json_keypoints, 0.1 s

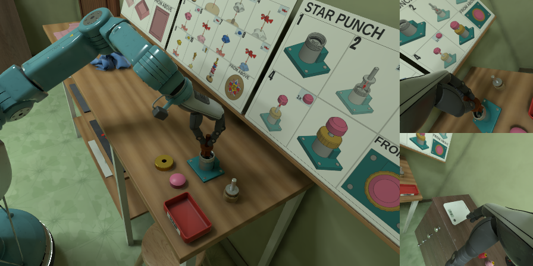R 567 -27 273, 0 0 -100, 100 0 0, 96, tips 15 -12 123, 21 106 124, 4 106 125. L 662 444 126, 6 6 -100, -74 -67 -8, 2, tips 16 -37 124, 24 -53 125, 6 -56 125. Base. Camera 900 -24 581, -37 67 -64, 84 54 8
{"right": {"points": [566.6, -26.8, 393.1, 508.6, -26.8, 273.1, 624.6, -26.7, 273.1], "thumb": [15.0, -11.9, 123.1], "index": [21.2, 105.6, 124.3], "middle": [4.0, 106.2, 125.3]}, "left": {"points": [654.4, 436.7, 245.6, 653.3, 436.5, 125.1, 669.7, 451.3, 127.0], "thumb": [15.6, -37.4, 123.8], "index": [24.4, -53.2, 125.5], "middle": [5.7, -56.0, 124.9]}, "base": [0.0, 0.0, 0.000]}

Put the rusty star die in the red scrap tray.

{"right": {"points": [566.7, -26.8, 393.0, 508.6, -26.8, 273.0, 624.6, -26.8, 273.0]}, "left": {"points": [668.3, 393.0, 248.4, 668.0, 393.4, 128.0, 682.8, 406.8, 129.7], "thumb": [16.9, -44.5, 121.2], "index": [23.0, -48.5, 123.7], "middle": [5.7, -52.7, 123.4]}, "base": [-0.1, -0.1, 0.000]}
